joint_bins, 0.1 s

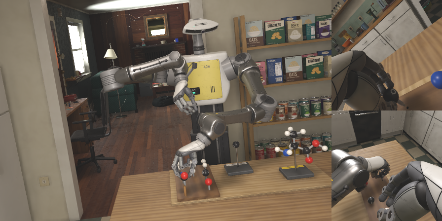R joints 82 47 -58 122 -116 95 -47, 525 -16 314, 9 51 -86, 82 -53 -23, 11, tips 16 37 134, 25 64 135, 7 64 135, -11 44 71. L joints 58 22 -54 76 68 -46 -21, 748 -57 97, 16 -15 -97, -33 92 -20, 23, tips 15 -31 134, 26 -70 135, 6 -70 135, -11 -45 64. Torso joints 816. Base. Camera 2174 164 648, -97 -18 -19, -16 98 -12

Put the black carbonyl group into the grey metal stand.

128 128 128 128 128 128 128 0 129 131 128 127 126 128 127 126 128 128 128 128 123 137 134 141 135 125 132 20 128 127 128 128 128 128 128 128 128 128 127 127 128 128 128 128
